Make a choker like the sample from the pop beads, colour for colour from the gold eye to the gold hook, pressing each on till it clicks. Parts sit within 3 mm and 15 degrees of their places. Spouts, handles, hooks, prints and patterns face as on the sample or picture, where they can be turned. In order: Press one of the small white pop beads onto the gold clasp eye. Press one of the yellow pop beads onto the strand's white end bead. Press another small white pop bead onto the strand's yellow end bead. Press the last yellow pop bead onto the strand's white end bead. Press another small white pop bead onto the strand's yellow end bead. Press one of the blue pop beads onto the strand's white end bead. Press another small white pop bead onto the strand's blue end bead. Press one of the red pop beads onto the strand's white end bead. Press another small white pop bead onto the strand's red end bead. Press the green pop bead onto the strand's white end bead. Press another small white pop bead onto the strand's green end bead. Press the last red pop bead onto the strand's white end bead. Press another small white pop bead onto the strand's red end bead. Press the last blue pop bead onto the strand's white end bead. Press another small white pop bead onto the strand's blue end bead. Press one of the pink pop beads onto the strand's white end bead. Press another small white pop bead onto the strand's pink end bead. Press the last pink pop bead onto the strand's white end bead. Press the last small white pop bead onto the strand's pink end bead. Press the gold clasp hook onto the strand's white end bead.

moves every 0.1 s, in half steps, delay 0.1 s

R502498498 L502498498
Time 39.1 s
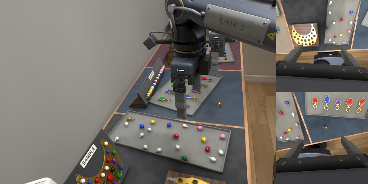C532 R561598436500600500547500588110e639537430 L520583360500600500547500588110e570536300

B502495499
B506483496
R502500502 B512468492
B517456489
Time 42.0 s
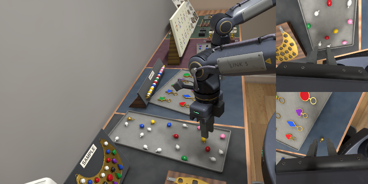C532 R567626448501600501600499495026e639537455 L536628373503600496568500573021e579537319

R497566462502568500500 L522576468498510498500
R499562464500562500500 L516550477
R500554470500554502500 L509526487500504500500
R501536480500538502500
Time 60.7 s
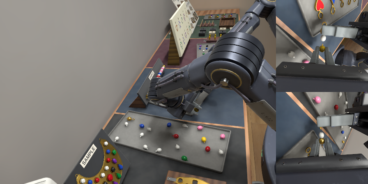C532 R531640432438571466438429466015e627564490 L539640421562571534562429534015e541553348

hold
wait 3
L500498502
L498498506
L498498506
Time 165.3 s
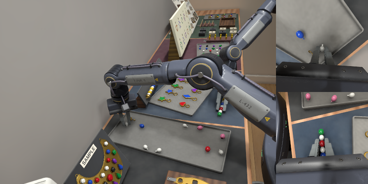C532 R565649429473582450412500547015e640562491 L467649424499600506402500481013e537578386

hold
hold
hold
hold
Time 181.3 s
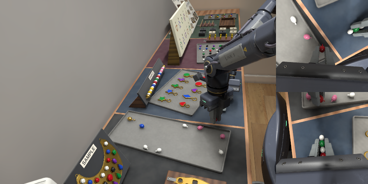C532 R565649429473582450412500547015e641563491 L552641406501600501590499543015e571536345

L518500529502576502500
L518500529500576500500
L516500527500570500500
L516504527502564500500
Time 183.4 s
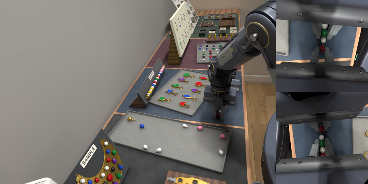C532 R565649429473582450412500547015e640563491 L560650420501600501588500453015e564541359

L508500505
L506500504
L506498506
L505498508
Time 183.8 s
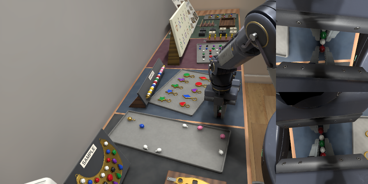C532 R565649429473582450412500547015e640563491 L561650421501600501588500453015e565541360

R498500494 L507498509
R497500490 L507498511
R495500486 L507498513
R493500481 L511498517
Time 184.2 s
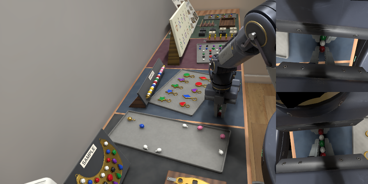C532 R565649429474583450412500547015e640562491 L561650422500600500588500453015e565541362

R490500477 L513496521
R488500475 L514496523
R488500473 L514496525506502498500
hold
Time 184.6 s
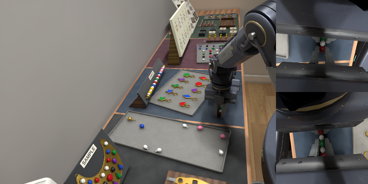C532 R565649429474583451412501548015e640562491 L561650422500600499588499453015e565541362

hold
R493500481 L511496517
R497500488 L507496511
R498500494 L506498504
R500498498 L502498500
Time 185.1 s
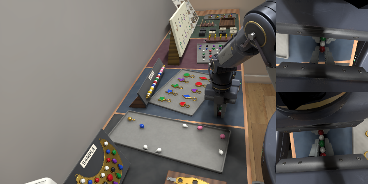C532 R565649429473583450412500548015e640562491 L561650422500600500588500453015e565541362

R500498498 L500498498
L500498496
hold
hold
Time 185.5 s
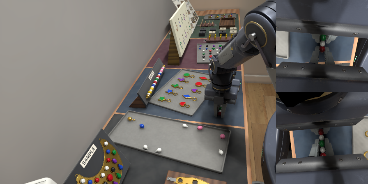C532 R565649429473582450412500547015e640563491 L561650422501600502588500452015e565541361

hold
hold
hold
L500498496
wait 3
R502500500 L500500496500500500510
L500500496500500500507
hold
L500498496
hold
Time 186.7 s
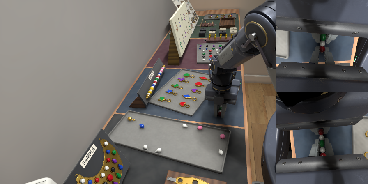C532 R565649429473582449412500547015e640563491 L561650422501600502588500453019e564541361

hold
L502494498
L500484496
L497472492
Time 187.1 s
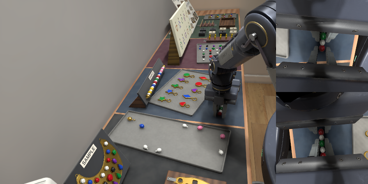C532 R565649429473582450412500547015e641562491 L561650422501600502588500453022e565541360

L493460487500502500500
L485460483500510500496
L473470482500524502500
L459484483502542502500
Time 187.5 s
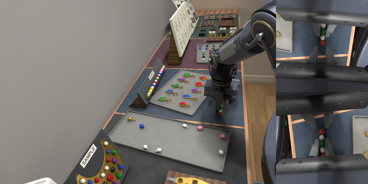C532 R565649429473582450412500547015e641562491 L560643420501600502587500450022e566539355

L449494484502560504500
L439498486502572506500
L437500485500576506500
L435500485500580506500
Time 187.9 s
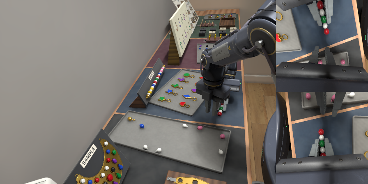C532 R565649429473582450412500547015e641562491 L550641416499600503562503421018e561540350

L435500485500580506500
L433500485500580506500
L435500485500578506500
L439502486500576506500
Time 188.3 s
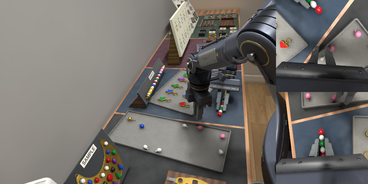C532 R565649429473582450412500547015e641562491 L536641414497600503511504401018e555543346

L447502486500568506500
L459502489498552506500
L476500494498532504500
L490500497500514502500
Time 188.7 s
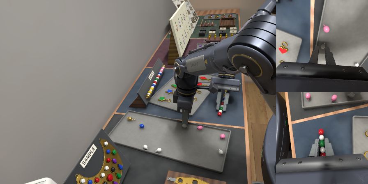C532 R565649429473582450412500547015e641562491 L525642411495600504464502407018e550546343

hold
hold
L502498500500500500500
hold
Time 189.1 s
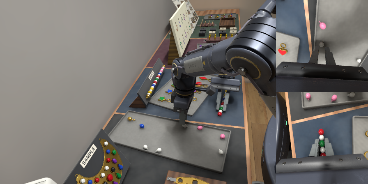C532 R565649429473582450412500547015e641562491 L523642411495600504459502409018e550546343

hold
hold
L502508498e502498506
L502516498
L502526498
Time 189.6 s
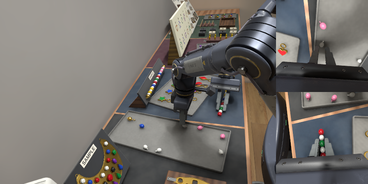C532 R565649429473582450412500547015e641562491 L523643411495600504459502409018e550546344

L500530498
L500526498
L502516498
L502506498
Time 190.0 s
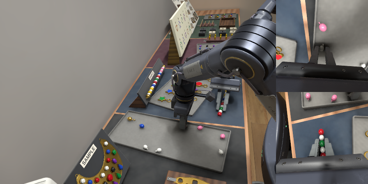C532 R565649429473582450412500547015e640562491 L523649411495600504458502409018e548547346

hold
hold
L500498500500500500482
hold
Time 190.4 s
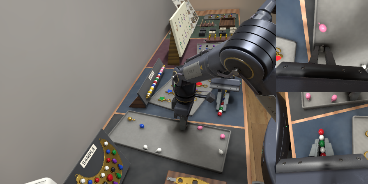C532 R565649429473582450412500547015e640562491 L523649411495600504458502409018e548548346

hold
L502498498
hold
hold
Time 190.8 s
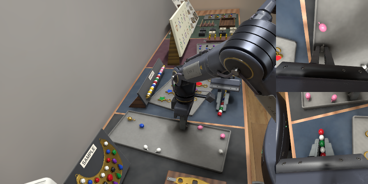C532 R565649429473582450412500547015e640562491 L523649411495600504458501409013e548548346

hold
hold
hold
hold
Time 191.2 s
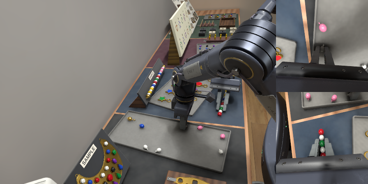C532 R565649429473582450412500547015e640562491 L523649411495600504458501409013e548548346

hold
hold
hold
L502490498
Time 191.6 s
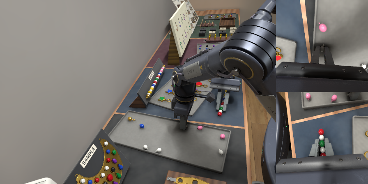C532 R565649429473582450412500547015e640562491 L523649411495600504458501409013e548548346

L502480498
L502468498502498500500
L504464498500494500500
L514468499500482498500
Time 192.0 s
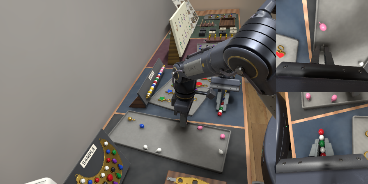C532 R565649429473582450412500547015e640562491 L524645411495600505459502409013e549547345

L524480500500466498500
L534492500502448496500
L544496499502436496500
L548498499500430496500
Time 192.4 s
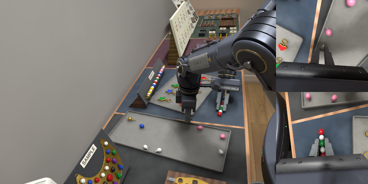C532 R565649429473582450412500547015e640562491 L529641411496600504486503401013e553544344

L550500500500428496500
L548500501500428494500
L548500499500428496500
L548498499500426496500
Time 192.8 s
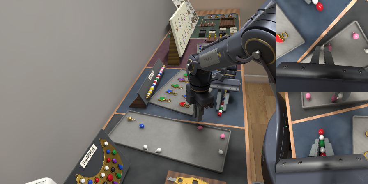C532 R565649429473582450412500547015e640562491 L538641411497600502536503407013e558542346

L548498499500428496500
L548498501500428496500
L546500499500430496500
L548500501500430498500
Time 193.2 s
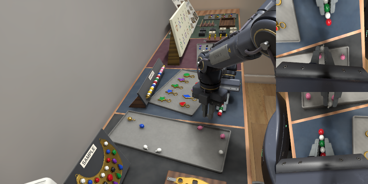C532 R565649429473582450412500547015e640562491 L548641412499600501576502436013e562539347

L544504501498436498500
L536514507498450498500
L526526508500468498500
L517534511500484498500
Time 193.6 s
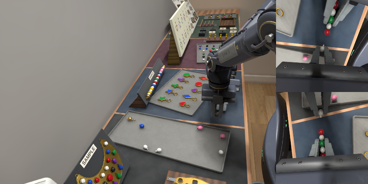C532 R565649429473582450412500547015e640562491 L556643413500600500596500471013e566538350

L513534511
L507524509
L504514504
hold
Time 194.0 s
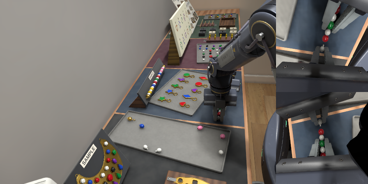C532 R565649429473582450412500547015e640562491 L558650415501600500597499475013e565539356

hold
hold
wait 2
L504500502500498502500
L504500504
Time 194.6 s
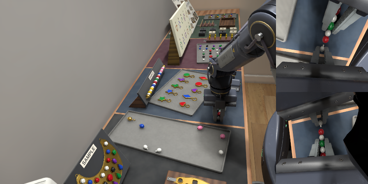C532 R565649429473582450412500547015e640562491 L558650416500600500597500475013e565540357

L506500506
L506500506
L506500506
L506500506
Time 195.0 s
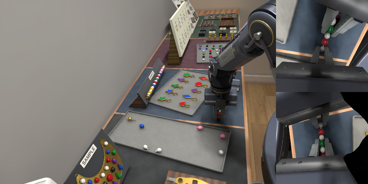C532 R565649429473582450412500547015e640562491 L559650417500600500597500476013e565540358

R498500494 L507498509
R497500490 L507498511
R495500486 L507498511
R493500483 L509498515
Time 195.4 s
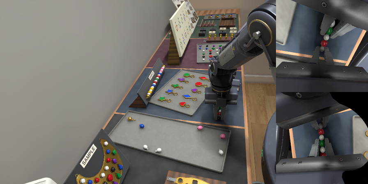C532 R565649429473583450412500548015e640562491 L559650418499600498597500476013e566540360

R491500479 L511498519
R490500475 L512498523
hold
hold
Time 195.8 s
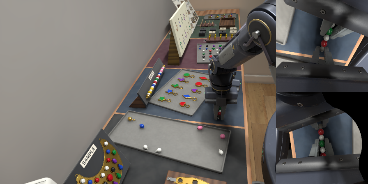C532 R565649429474584452412501548015e639561490 L559650418498600496597501476013e566540361

L512498523510502497500
hold
L513498521
R493500483 L509498515
R497500490 L505500508
R500498494 L504500504
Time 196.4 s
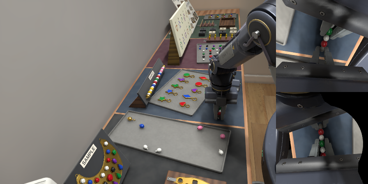C532 R565649429474584452412500548015e639561490 L559650418499600497597501476013e566540361

R502498498 L502500500
L500500498
hold
L500498496
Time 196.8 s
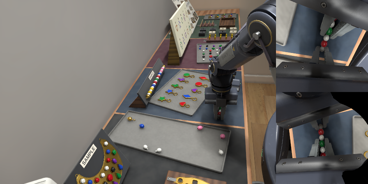C532 R565649429473582450412500547015e640562491 L559650418500600500597500475013e565540359

hold
hold
L500500498
hold
hold
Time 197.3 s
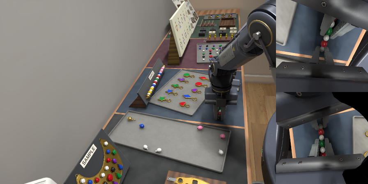C532 R565649429473582450412500547015e640562491 L559650418500600500597500475013e565540359

R502500498500500502510 L500500498500500500511
R502500498500500502508
hold
hold
hold
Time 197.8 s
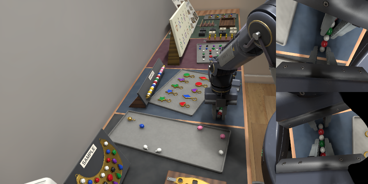C532 R565649429472582450412499547015e641562491 L559650418500600500597500475024e565540359

hold
L500492496
L500484496
R498498496 L497472492
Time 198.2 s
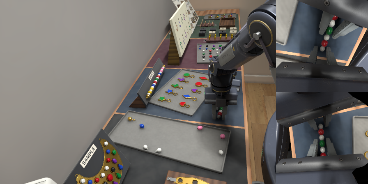C532 R565649429472582450412500547023e641562491 L559650418500600500597500475024e565540359

R497498492 L493460487
R493498483 L477460484500494500500
R490498475 L459472487500484500500
R486498471 L434486491500472500500
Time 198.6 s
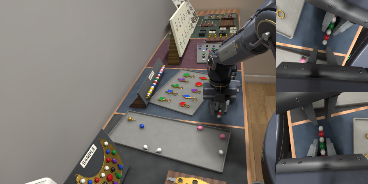C532 R564649427473582450412500547023e639562491 L556643416500600500598500478024e566538353

R484498471 L412494498500462500500
R488500475 L396498501500456500500
R493500483 L390500502500452500500
L390498502500452500500
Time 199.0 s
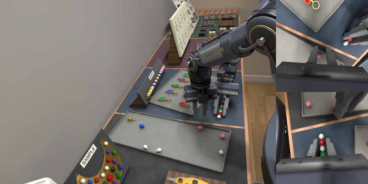C532 R561649422473582450412500547023e633561489 L537641415500600500600500505024e563540353

R500498496 L388498502500452500500e472522532
L388500502500452502500e469526536
L388500502500452502500
L388500500500452502500
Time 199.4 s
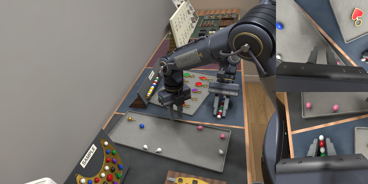C532 R561649421472582450412499547023e633561489 L514641416500600500592500539024e556545359

L388500502500450500500
L396502503500454500500
L408504501500460502500
L432502501502470502500
